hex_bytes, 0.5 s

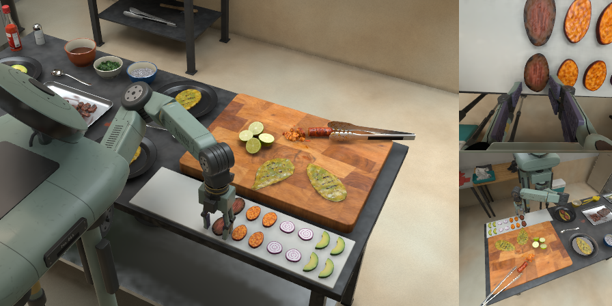R -24 1194 1067, 0 100 0, 90 0 -44, 50. Base. Camera 1228, 1 66 75, 100 -1 0

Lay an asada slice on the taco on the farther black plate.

8EC80B8568057FB85E94F800800800
